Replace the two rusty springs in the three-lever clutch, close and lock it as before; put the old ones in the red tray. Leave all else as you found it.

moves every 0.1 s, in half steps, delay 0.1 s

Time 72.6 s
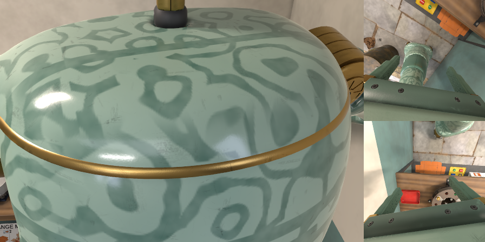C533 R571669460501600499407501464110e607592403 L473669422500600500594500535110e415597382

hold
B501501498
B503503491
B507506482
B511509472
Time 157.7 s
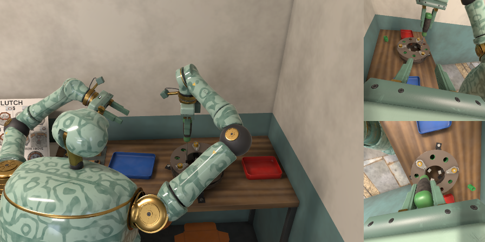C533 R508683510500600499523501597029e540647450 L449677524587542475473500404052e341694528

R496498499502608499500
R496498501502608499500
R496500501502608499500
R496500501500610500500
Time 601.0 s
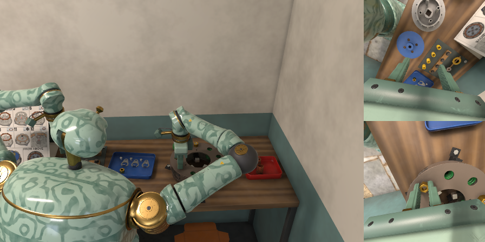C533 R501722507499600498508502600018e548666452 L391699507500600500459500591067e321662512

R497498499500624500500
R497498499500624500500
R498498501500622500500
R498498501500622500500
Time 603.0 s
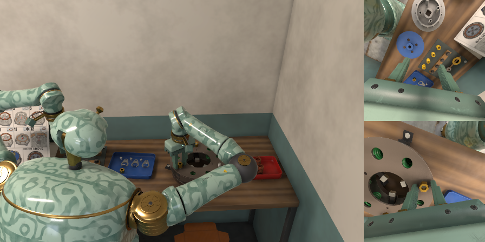C533 R501722507500600499417499444030e550678455 L390699507500600500459500591067e321663512

R499500498500406500500
R499500498500382500500
R502498499500376500500e499478492
R500498500500374500500
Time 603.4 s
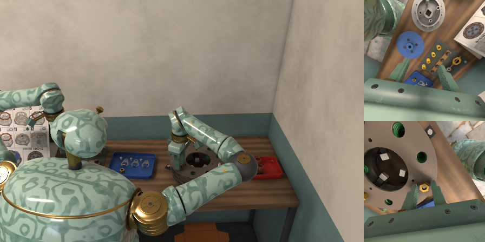C533 R501722507499600499469499405030e550677455 L390699507500600500459500591067e321663512

R499498498500376500500
R499500498500376500500
R500498500501376502500
R500498500501376502500
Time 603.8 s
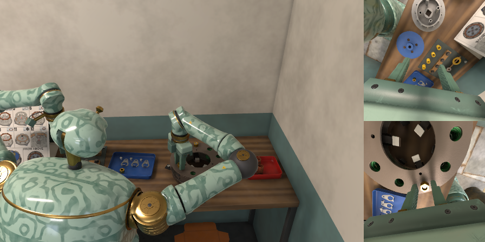C533 R501722507499600498555499417030e549673454 L390699507500600500459500591067e321662512

R499498498500376500500
R501500497502376499500
R500498500503376501500
R499498498500376500500
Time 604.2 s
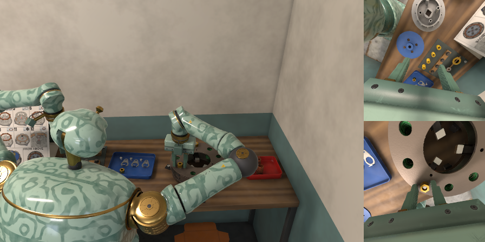C533 R501722507499600499600501491030e549670453 L390699507500600500459500591067e321662512

R499498498500376500500e494482496
R500500500500376500500
R500498500500376500500
R499498498500376500500
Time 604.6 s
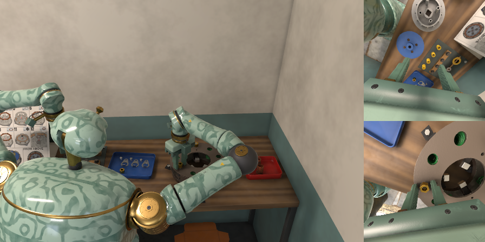C533 R501722507500600498569501572030e548667453 L390699507500600500459500591067e321663512

R499498498501376502500
R500500500501376502500
R500500500500376500500
R499498498500376500500
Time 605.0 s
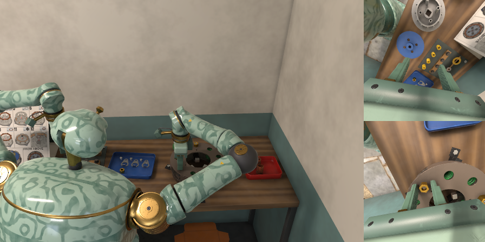C533 R501722507499600499486501599030e548666452 L391699507500600500459500591067e321663512

R499498498500376500500e498486494
R499498498500376500500
R499498498500384500500
R500500500500426500500
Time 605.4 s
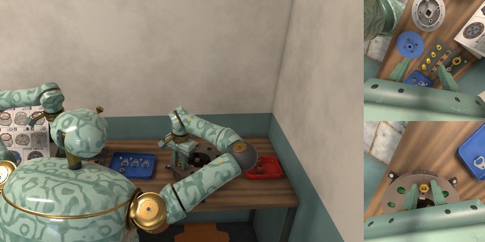C533 R501722507499600498414500552030e547663452 L390699507500600500459500591067e321662512

R500500500500470500500
hold
hold
R500496500500502500470
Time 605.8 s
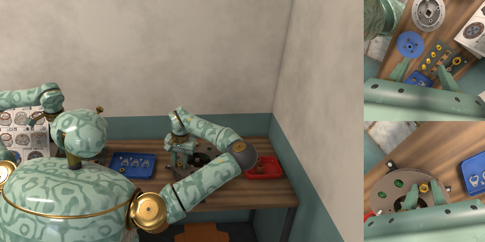C533 R501722507499600498405500531030e547663452 L390699507500600500459500591067e321662512

R500496500500508500500
R500496500503548501500
R500496500502590499500
R500496500500612500500
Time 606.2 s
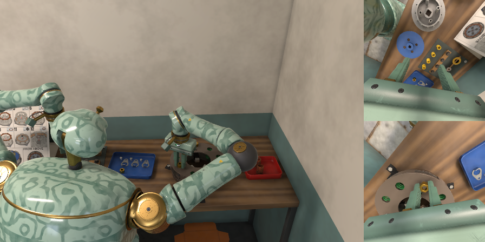C533 R501722507499600499414500551018e547663452 L390699507500600500459500591067e321662512

R498496501500618500500e502502499
R498496501500618500500
R498496501500618500500
R498496501500618500500
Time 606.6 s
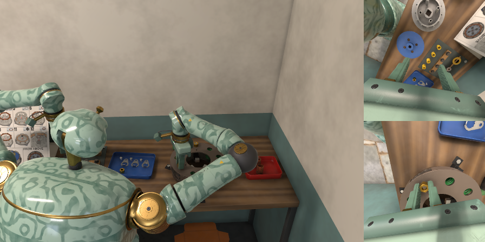C533 R501722507499600499481501598018e547665452 L391699507500600500459500591067e321662512

R498496501500618500500
R498496501500616500500
R498496501500616500500
R498496501500618500500
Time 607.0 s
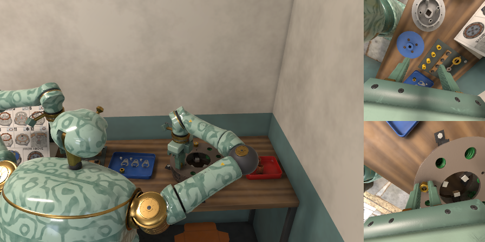C533 R501722507499600499569501572018e548668453 L391699507500600500459500591067e321662512

R498496501500618500500e502504499
R498496501500618500500
R498496501498618501500
R498496501498618501500
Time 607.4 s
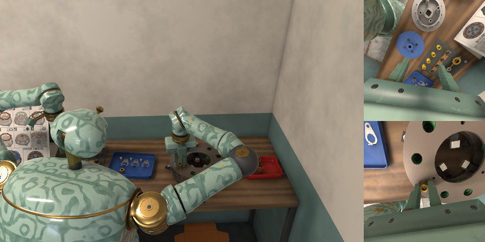C533 R501722507499600499600501506018e549669453 L391699507500600500459500591067e321662512

R498496501500618500500
R498496501500618500500
R498496501500616500500
R498496501500616500500
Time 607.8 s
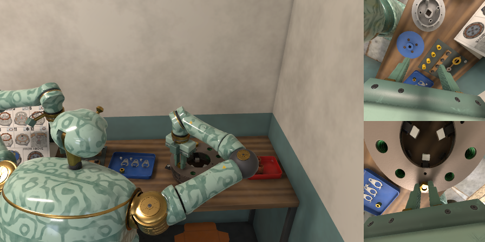C533 R502723507499600499570500429018e549672453 L391699507500600500459500591067e321662512

R498496501500618500500e499506504
R498496501500618500500
R498496501498618501500
R497496499498618501500
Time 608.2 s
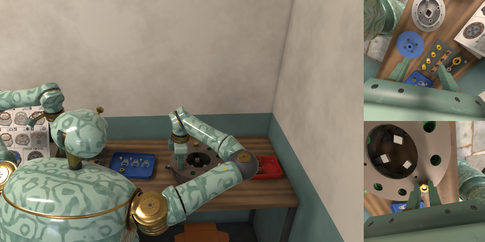C533 R502723507499600499493499400018e550674454 L391699507500600500459500591067e321663512

R498496501500614500500
R498496501500600500500
R498496501500582500512
R498496501500550500500
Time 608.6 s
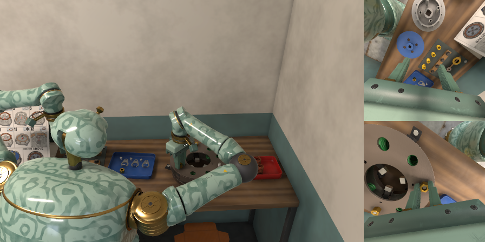C533 R502723507499600499426499433018e550677455 L391699507500600500459500591067e321663512

R498496501500512500500
R499500498498454501500
R499500498500404500500
R499500498500380500500e498478494
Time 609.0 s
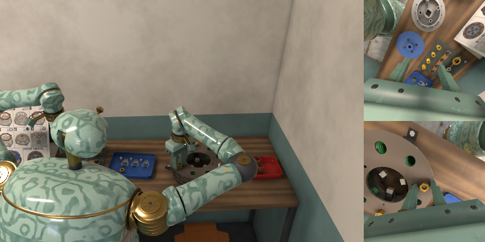C533 R501722507499600499440499420030e550677455 L390699507500600500459500591067e321663512

R499498498500376500500
R499498498500376500500
R499500498500376500500
R499500498500376500500
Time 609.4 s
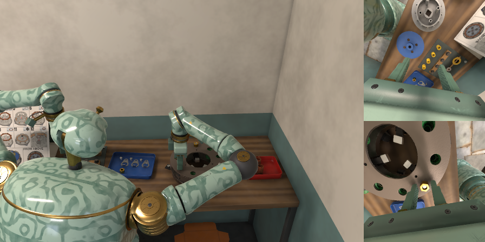C533 R501722507500600498514498401030e549674454 L390699507500600500459500591067e321663512

R500498500501376502500
R500498500501376502500
R499498498500376500500
R499498498502376499500
